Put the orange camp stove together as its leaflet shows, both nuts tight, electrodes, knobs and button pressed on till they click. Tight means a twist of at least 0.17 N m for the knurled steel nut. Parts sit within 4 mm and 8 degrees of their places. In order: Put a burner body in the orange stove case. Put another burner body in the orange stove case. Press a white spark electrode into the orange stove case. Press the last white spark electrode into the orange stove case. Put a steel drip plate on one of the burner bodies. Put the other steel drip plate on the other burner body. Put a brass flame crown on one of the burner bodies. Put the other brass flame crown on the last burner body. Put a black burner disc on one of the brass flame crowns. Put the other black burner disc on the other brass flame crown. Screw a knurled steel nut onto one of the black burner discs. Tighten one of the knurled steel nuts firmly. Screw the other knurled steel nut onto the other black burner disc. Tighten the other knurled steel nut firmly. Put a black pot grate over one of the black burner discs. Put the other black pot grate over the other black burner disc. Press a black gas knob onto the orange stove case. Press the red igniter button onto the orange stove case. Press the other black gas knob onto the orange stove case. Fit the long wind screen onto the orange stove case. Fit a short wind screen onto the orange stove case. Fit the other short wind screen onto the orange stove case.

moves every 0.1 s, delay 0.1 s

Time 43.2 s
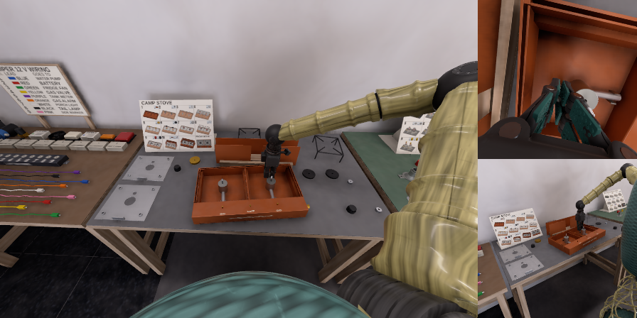C543 R538659394500600500496500400005e629538347 E482543

hold
hold
hold
R500500500500500500514
R500500500500500500508
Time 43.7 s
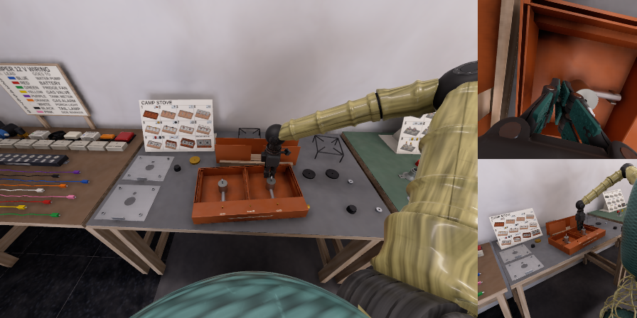C543 R538659394500600500496500400012e629538347 E482543

hold
hold
hold
hold
hold
R500493499
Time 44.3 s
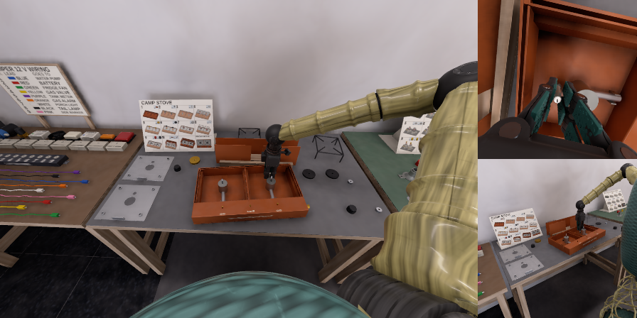C543 R538659394500600500496500400014e629538347 E482543

R500484500
R500469505
R502458511500501500505e507489489
R505453522e506489490
R508454533500501500515e501489494
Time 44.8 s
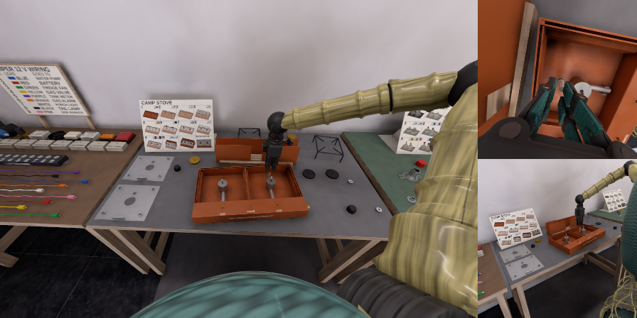C543 R539642399499600500495500400019e632533342 E482543

R510460544e494491500
R511469551499501499512e489494506
R513479556e484498512
R514488558500501500509e481501516
R514498559501502500500e478506520
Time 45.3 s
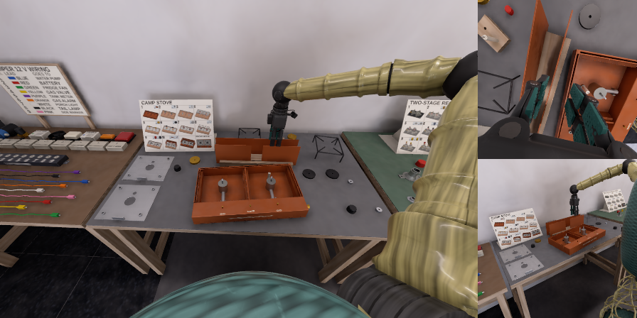C543 R545627424500600499494499400045e628530344 E482543

R514505560e474509523
R514512560501502499500e471513525
R513516559e470518526
R513522556e469523526
R512528551502501499500e469526525
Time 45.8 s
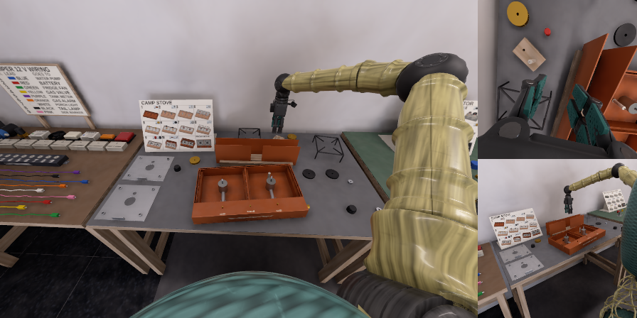C543 R553632457499600498491498400050e613537357 E482543

R510533542e472528522
R507534531502501500500e478527518
R504527517e488521511
R502518507
R500510501
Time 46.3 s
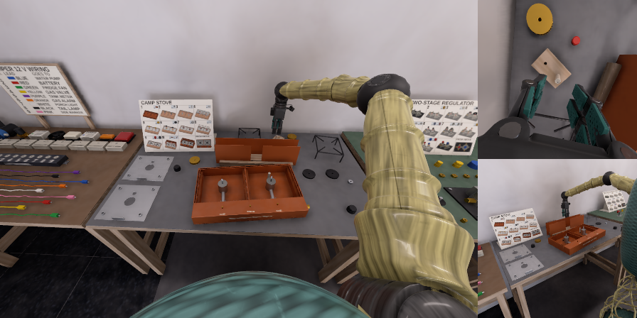C543 R558648474499600499489499401050e599552368 E482543

R500505500
hold
hold
hold
hold
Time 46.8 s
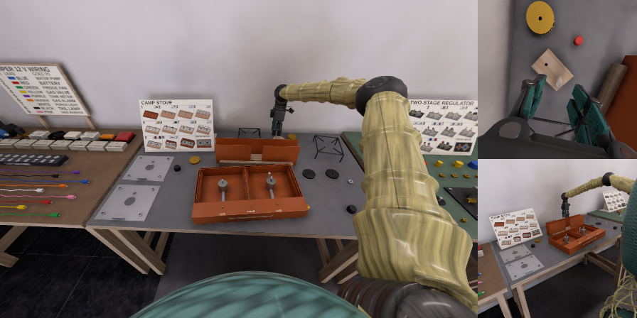C543 R558650474500600500489500401050e599552368 E482543

R502503499
R505508498500500499486
R505516498
R503521499500500500481
R502519499
R501513500
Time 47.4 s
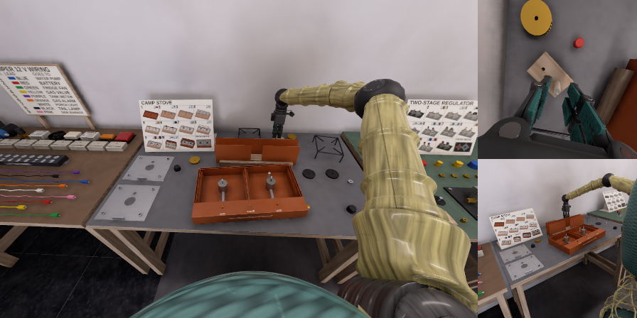C543 R560656474500600500489500401029e599555369 E482543

R500505499
R499500499
hold
R499499500500500500470
hold
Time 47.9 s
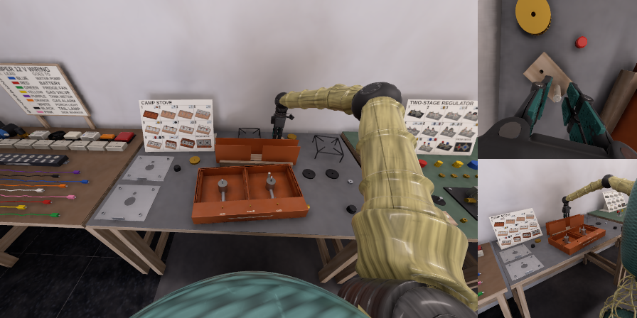C543 R560660474500600500489500401030e599557369 E482543

hold
hold
hold
hold
hold
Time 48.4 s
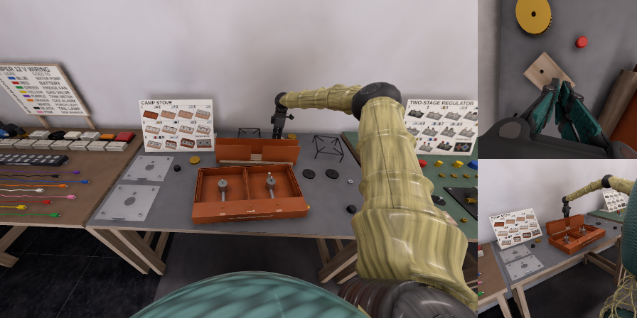C543 R560660474500600500489500401005e599557369 E482543

hold
R499492499
R498483498
R495469494e507484494
R490458488e510477491
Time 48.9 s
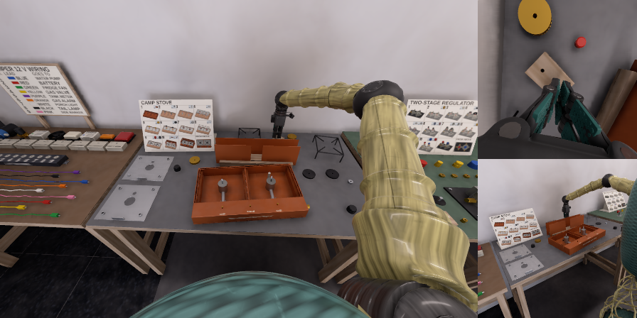C543 R560657474500600500489500401005e599555368 E482543

R482451481e510470489
R474451473e510468487
R468457467499499500500e508469487
R465464462e506471487
R462470460499499500500e504474488
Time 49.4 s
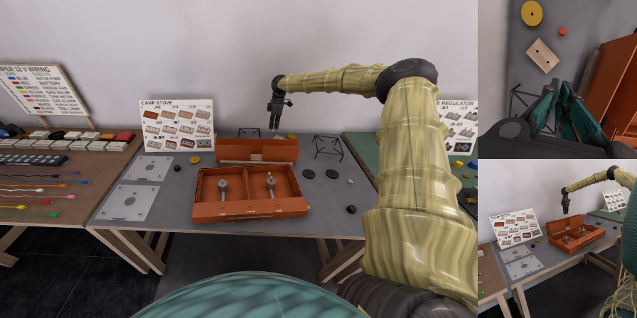C543 R549633462500600501490501401005e606539362 E482543

R460476458e501478491
R457482455499499500500e499480492
R456488454e496482494
R456494454499499500500e492484497
R456499454e489487499
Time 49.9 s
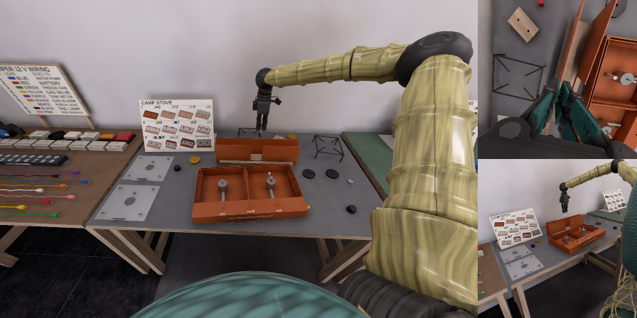C543 R527621439501600501491501400005e606526356 E482543

R456504454499499500500e486489501
R456508454e483490503
R456512455499499501500e480492505
R457518455499499501500e477494507
R459524456e473497509
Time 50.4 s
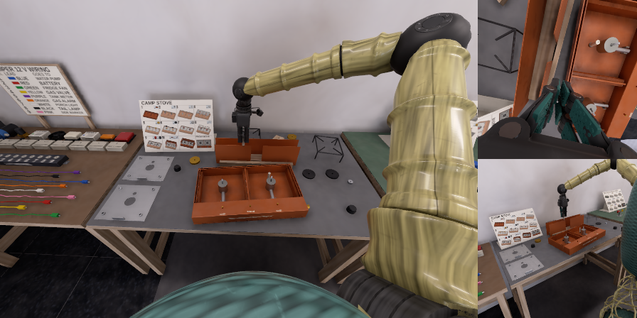C543 R504624415501600501493501400005e598519357 E482543

R461529459499499501500e470500511
R465536464e469506513
R471539470500499500500e470510514
R480538478
R488533487
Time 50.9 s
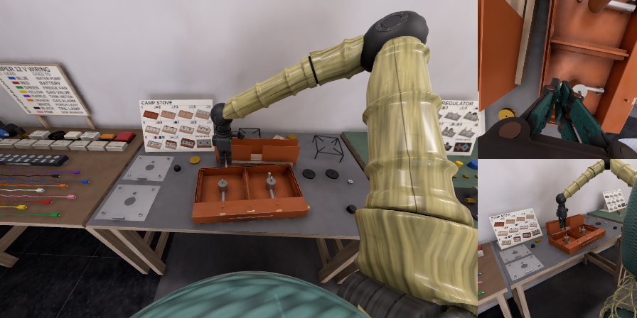C543 R484640394501600500495500400005e582520363 E482543

R494525493
R497517496
R499509498
R500505499
hold
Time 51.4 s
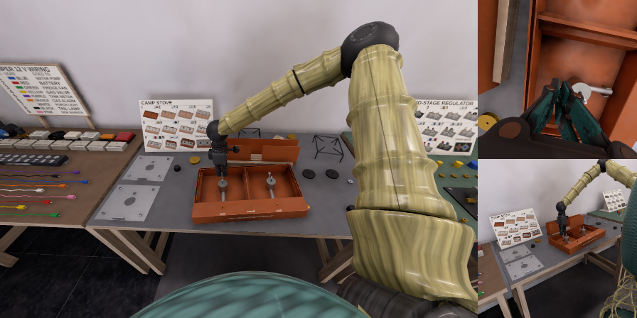C543 R481653390501600500495500400004e575524366 E482543

hold
R499500500
hold
hold
hold
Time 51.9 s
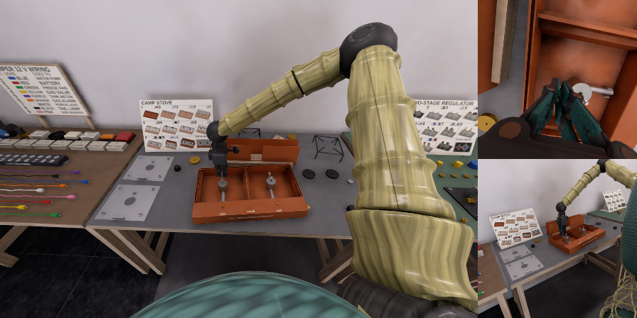C543 R481653390501600500495500400004e575524367 E482543

hold
R501500499500499501500
R501501499
hold
R500502500e503505502
R500504500e502506502
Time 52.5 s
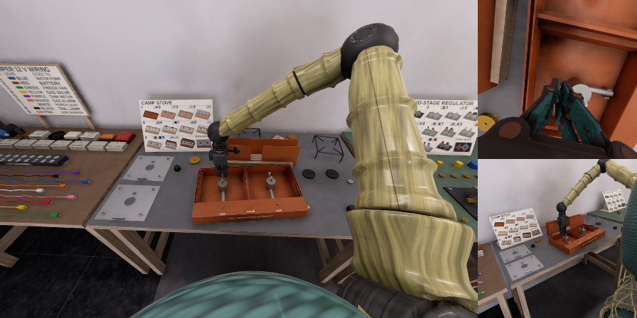C543 R481654390500600500496500400004e575525367 E482543

R500505500e499504502
R500505500e498502501
R499505500
R499506499
R500506499
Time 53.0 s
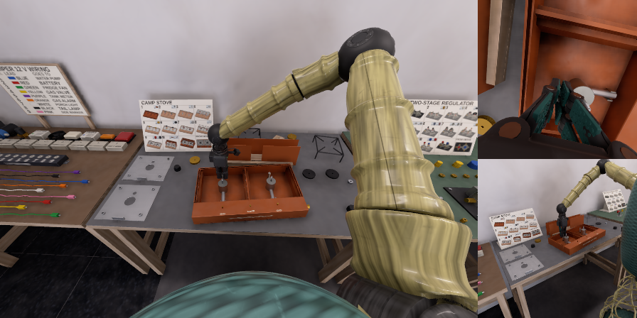C543 R481656390500600500496500400004e575527368 E482543

R500506499
R500505500
R500505500
R500505500
R500506499
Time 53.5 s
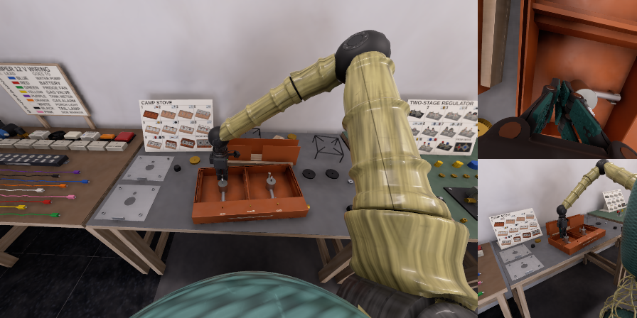C543 R481659390500600500496500400004e574528368 E482543

hold
R500500500
hold
hold
hold
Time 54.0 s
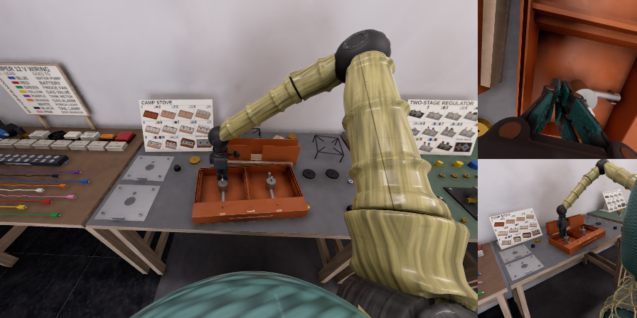C543 R481659390500600500496500400004e574528368 E482543

hold
hold
R500500500500500500514
R500500500500500500508
hold
hold
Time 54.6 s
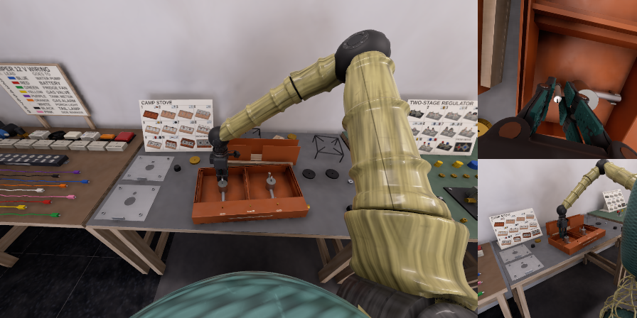C543 R481659390500600500496500400014e574528368 E482543

hold
hold
R500494499
R498486499
R491475500
R481468501500500500505e494488496
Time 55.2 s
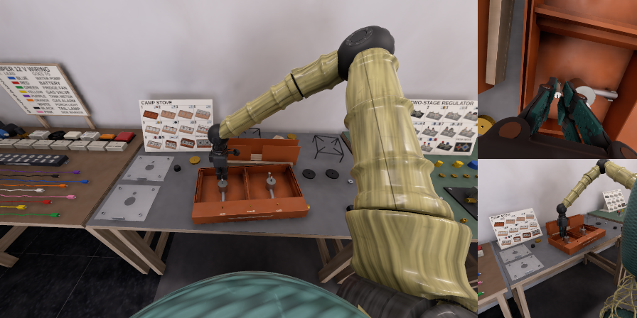C543 R480655390500600500496500400014e574526367 E482543

R464470502e479492500
R450478503e461497504
R442487503e452500505
R439492503500500500503e448504505
R440496503e448508504
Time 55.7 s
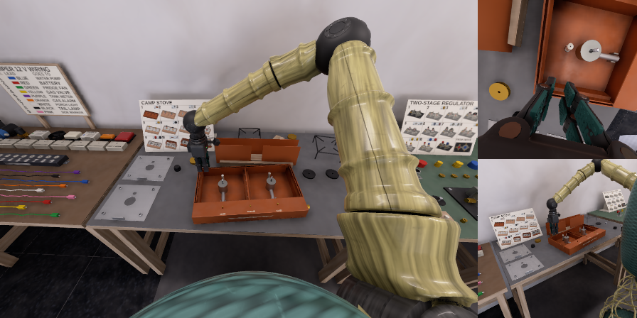C543 R457643392500600500496500400021e560522368 E482543

R440500504500500500503e448512503
R440503504e448515502
R440506503e448517500
R440508503e448519498
R441510503e448522496
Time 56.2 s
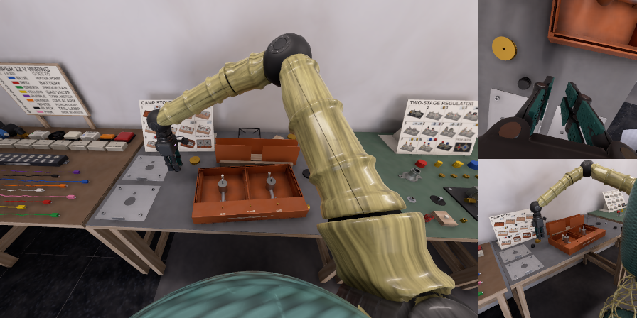C543 R424644394501600499496499400025e530529369 E482543

R441512504e447526494
R441514504501501501500e448528491
R442515503e447531489
R445517503e449532486
R452519503e455533486
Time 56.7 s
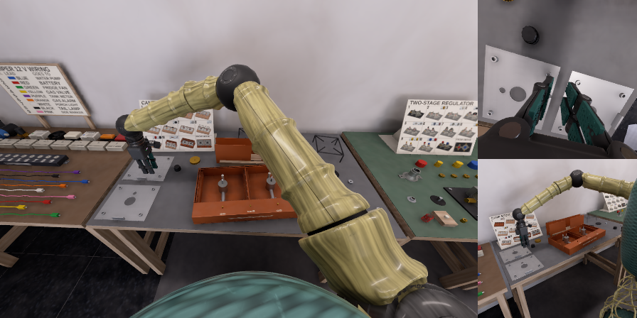C543 R391651396501600499495499400025e500545366 E482543

R462519503
R476517503
R488513502
R496507501
R500504500
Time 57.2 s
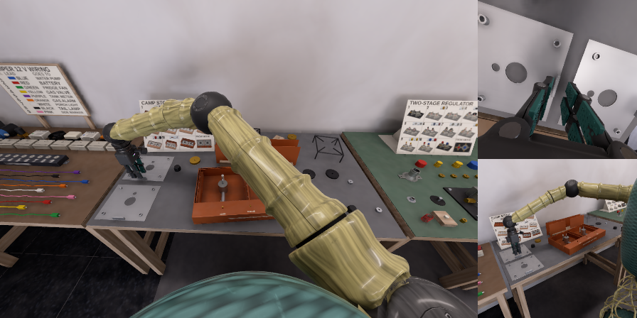C543 R376660397500600499495499400025e482559359 E482543

hold
R500500501
hold
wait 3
R501500500
R501500500
